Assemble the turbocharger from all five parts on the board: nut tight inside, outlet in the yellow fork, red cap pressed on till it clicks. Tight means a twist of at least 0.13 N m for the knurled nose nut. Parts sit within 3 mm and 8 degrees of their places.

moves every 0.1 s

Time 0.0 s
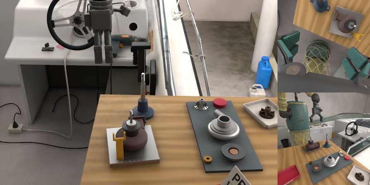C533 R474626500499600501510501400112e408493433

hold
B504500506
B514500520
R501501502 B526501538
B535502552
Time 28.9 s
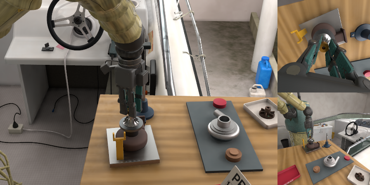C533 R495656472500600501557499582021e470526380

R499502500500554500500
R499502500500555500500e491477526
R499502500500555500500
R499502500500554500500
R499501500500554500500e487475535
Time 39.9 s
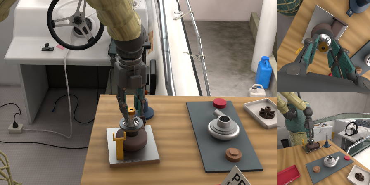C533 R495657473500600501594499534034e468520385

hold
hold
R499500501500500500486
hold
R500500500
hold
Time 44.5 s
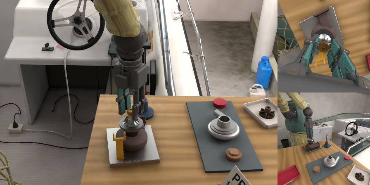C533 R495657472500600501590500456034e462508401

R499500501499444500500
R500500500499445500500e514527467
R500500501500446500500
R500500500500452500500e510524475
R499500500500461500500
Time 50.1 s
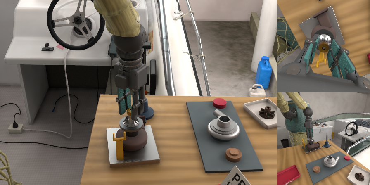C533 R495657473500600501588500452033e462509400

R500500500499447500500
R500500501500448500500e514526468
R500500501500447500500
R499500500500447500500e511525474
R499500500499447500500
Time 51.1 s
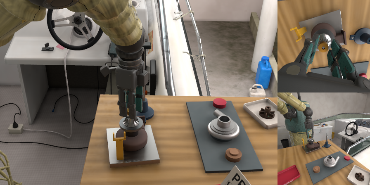C533 R495657473500600501539499592033e472531376

hold
hold
hold
R500500500500500500487
hold
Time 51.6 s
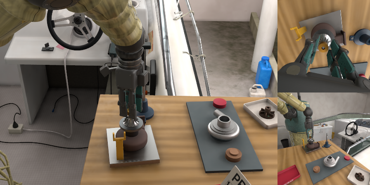C533 R495657472500600501539499592023e472531376

hold
hold
R500499501500506500500e500500501
R500500501500517500497
R500500501500530500500
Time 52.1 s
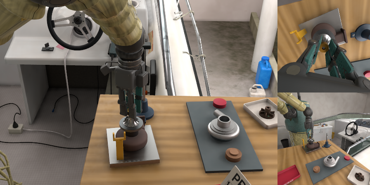C533 R495657472500600500554499584022e472530377

R500500501500543500500e495485513
R500500501500550500500
R500500501501553500500
R500500501500553500500e490477523
R500500501500553500500
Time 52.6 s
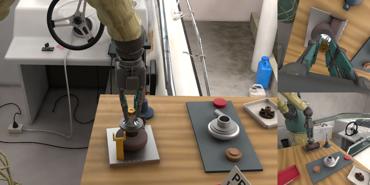C533 R495657472500600500600500505022e468520387

R500500500500552500500
R500500500500552500500e488475531
R500500500500553500500
R500500500500553500500e485476537
R500500501500553500500
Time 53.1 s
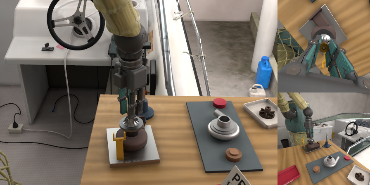C533 R495657472500600500560501420022e461506404

R500500501500552500500e484479540
R500500500500552500500
R500500500500553500500e484484541
R499500500500553499500
R499500500500552499500e484488540
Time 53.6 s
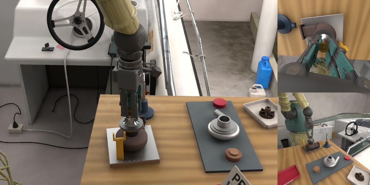C533 R495657472500600501465501406022e452497427

R500500501500552500500
R500500501500552500500
R500500501500546500500
R500500501500536500500
R500500500500523500500e494499515
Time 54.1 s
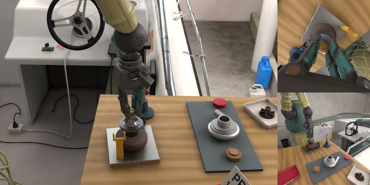C533 R495657472500600501409500458022e446494444

hold
hold
R500500501500500500500
hold
hold
R500500501500499500511
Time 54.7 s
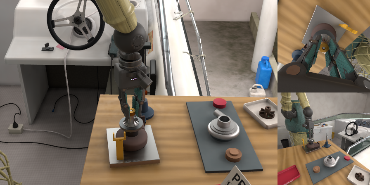C533 R495657472500600501406500466022e445493446

hold
hold
hold
R499500500500494500500
R499500500500484500500
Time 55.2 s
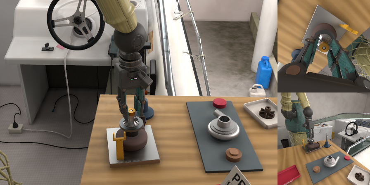C533 R495658473500600501407500462033e445494445

R500500500499470500500e508502479
R500500499499457500500
R500500499500449500500
R499500500500447500500
R500499501500447500500e516511459
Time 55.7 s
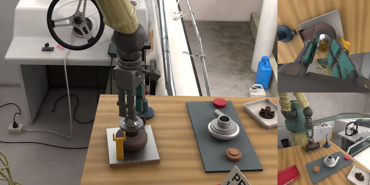C533 R495657472500600500462501408033e451496430

R500500500500447500500
R500500500500447500500e518516457
R500500500499447500500
R500499500499453500500e515519463
R499500501500464500500
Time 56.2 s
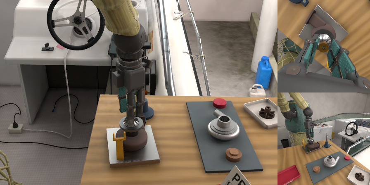C533 R495657472500600500555500417033e460505407

R500500500500478500500
R500500500500491500500
R499500501500498500500
hold
hold
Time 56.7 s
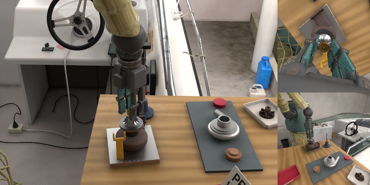C533 R495657472500600500571500430033e461507403

hold
R500499501500500500487
hold
R500500500
hold
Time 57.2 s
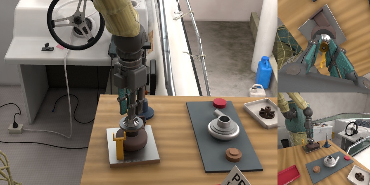C533 R495657472500600500571500430022e461507403

R500500500500503500500
R500500500500516500497
R500500500500531500500e491488522
R500500500500544500500
R500500500500552500500
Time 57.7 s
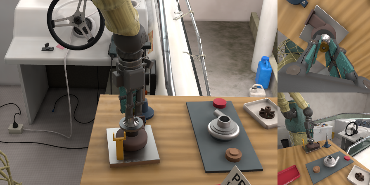C533 R495657472500600500545500411022e458502412

R500500500500554500500e484483542
R500500500500555500500
R500500500500555500500
R500500500500554500500e484490541
R500500500500554499500e485493538
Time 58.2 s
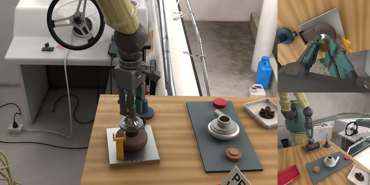C533 R495657472499600501439500421022e450495434

R500500500499553499500
R500500500499548500500
R500500500500539500500
R500500500500522500500
hold
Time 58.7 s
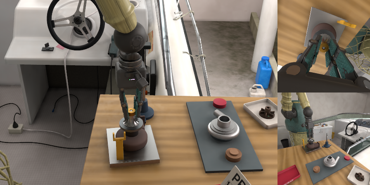C533 R495658472500600501401500485022e444493449

hold
R500500500500500500500
hold
R500500500499500500511
hold
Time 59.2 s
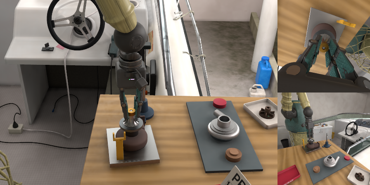C533 R495658472500600500401500486026e444493450

hold
hold
R500500500500494500500
R499500501500483500500e506500485
R499500501500469500500
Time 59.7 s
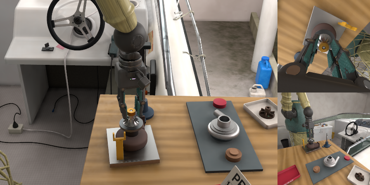C533 R495658473500600500405500469033e445493447

R500500499500456500500
R500500500500449500500
R500500500500447500500e515507460
R500500500500446500500
R500500500500446500500
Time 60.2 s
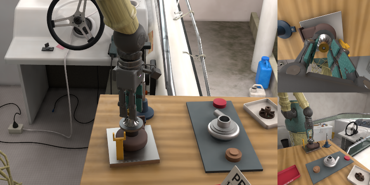C533 R495658472500600500463500407033e452496429

R499500500500446500500e516514458
R499499501500446500500
R500499500499447500500e517519456
R500500500499447500500
R500501501500446500500
